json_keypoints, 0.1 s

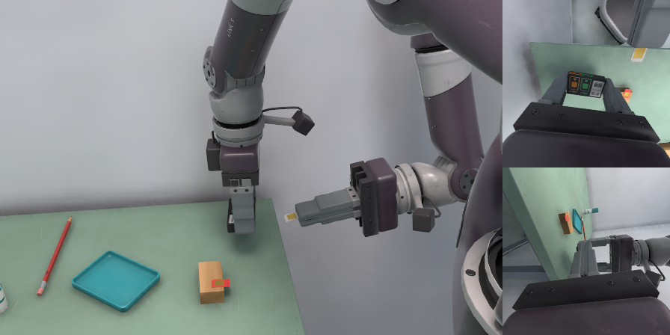R 377 -84 94, 71 68 -17, 11 12 99, 0. L 473 -77 65, -6 -2 -100, -54 84 1, 64. Camera 87 482 572, 47 -70 -54, -83 -56 0
{"right": {"points": [292.2, -166.5, 113.7, 376.3, -85.7, 83.8, 378.6, -83.2, 103.5]}, "left": {"points": [480.0, -74.7, 184.4, 450.6, -41.9, 65.1, 495.7, -112.7, 64.1]}}

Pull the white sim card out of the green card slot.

{"right": {"points": [292.2, -166.4, 113.7, 376.2, -85.5, 83.8, 378.5, -83.0, 103.5]}, "left": {"points": [487.7, -87.4, 162.5, 468.1, -52.4, 42.9, 504.8, -121.3, 42.2]}}
